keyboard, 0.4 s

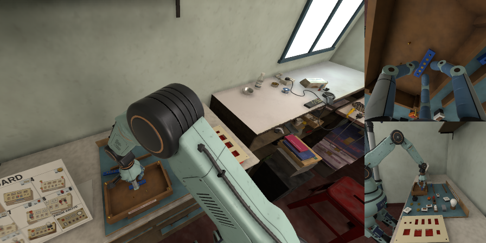R -220 678 287, 3 100 -5, -42 6 91, 27, tips 0 -23 147, 18 11 146, -18 11 146. Base. Camera 732, 0 70 71, 100 0 0

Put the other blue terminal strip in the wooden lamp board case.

> a9 r21 w3 q10 j1 z6 thumb 0 -1 0 index 2 1 0 middle -3 1 0
